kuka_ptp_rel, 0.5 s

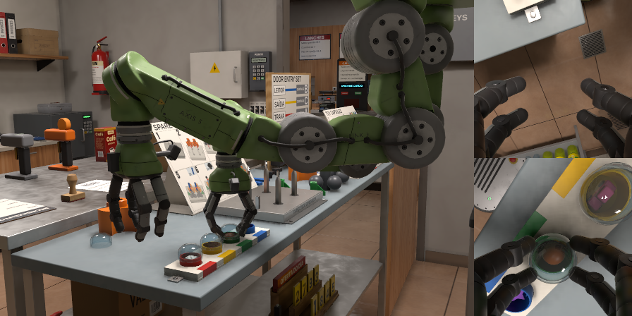R joints -38 2 50 61 119 149 117, 442 85 904, 0 0 -100, 77 64 0, 33, tips 19 -24 146, 18 24 146, -18 24 146, -18 -25 146. L joints 30 -16 92 41 108 161 59, 441 402 996, 0 0 -100, -94 34 0, 54, tips 19 35 146, 18 -35 147, -18 -34 146, -18 34 146. Torso joints 723. Base. Camera -114 1048 1241, 48 -86 -15, -88 -48 -2

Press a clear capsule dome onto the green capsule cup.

R: PTP_REL {A1 -0.02, A2 -0.06, A3 0.04, A4 0.05, A5 -0.04, A6 0.03, A7 -0.01}
R: GRIP(48.6)
R: SET_thumb({thumb_x 0.2, thumb_y -11.1, thumb_z 1.1})
R: SET_index({index_x 0.0, index_y 13.8, index_z 1.2})
R: SET_middle({middle_x 0.0, middle_y 14.8, middle_z 1.2})
R: SET_ring({ring_x 0.0, ring_y -12.8, ring_z 1.2})
L: PTP_REL {A1 0.02, A2 -0.09, A3 0.07, A4 0.04, A5 0.00, A6 0.01, A7 -0.02}
L: GRIP(53.8)
